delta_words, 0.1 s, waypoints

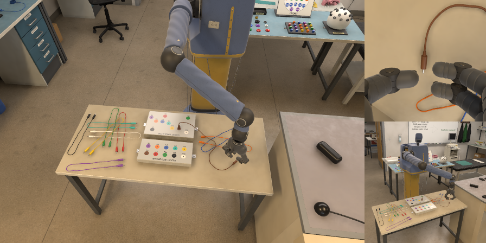R 298 1171 721, 9 99 9, -68 0 73, 17, tips 0 -20 158, 15 19 160, -15 19 160. Base. Camera 1249, 0 77 64, 100 0 0

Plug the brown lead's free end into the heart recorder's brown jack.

R right 3 down 41 near 2 tipnear 1 cw 1 close 1t500499500i500501499m500501500
